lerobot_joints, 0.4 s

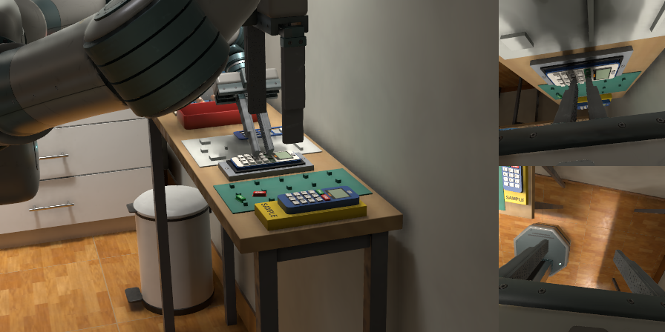R joints 132 67 -100 123 -61 105 -121, 417 -362 255, 0 0 -100, 0 -100 0, 128. L joints 85 55 -93 110 -62 50 -50, 559 134 41, -1 -71 -71, 100 -2 0, 16. Torso joints 595. Camera 92 -1325 555, 27 90 -34, 95 -30 -3
{"right_j1.pos": 131.7, "right_j2.pos": 67.1, "right_j3.pos": -100.1, "right_j4.pos": 123.1, "right_j5.pos": -60.6, "right_j6.pos": 104.6, "right_j7.pos": -121.5, "right_grip.pos": 100, "left_j1.pos": 85.3, "left_j2.pos": 55.1, "left_j3.pos": -93.4, "left_j4.pos": 109.8, "left_j5.pos": -62.1, "left_j6.pos": 49.9, "left_j7.pos": -49.7, "left_grip.pos": 12, "t1.pos": 595.4}

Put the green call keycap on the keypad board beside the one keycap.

{"right_j1.pos": 131.7, "right_j2.pos": 67.1, "right_j3.pos": -100.1, "right_j4.pos": 123.1, "right_j5.pos": -60.6, "right_j6.pos": 104.6, "right_j7.pos": -121.5, "right_grip.pos": 100, "left_j1.pos": 87.8, "left_j2.pos": 54.3, "left_j3.pos": -94.6, "left_j4.pos": 113.0, "left_j5.pos": -65.9, "left_j6.pos": 48.8, "left_j7.pos": -42.8, "left_grip.pos": 12, "t1.pos": 595.4}
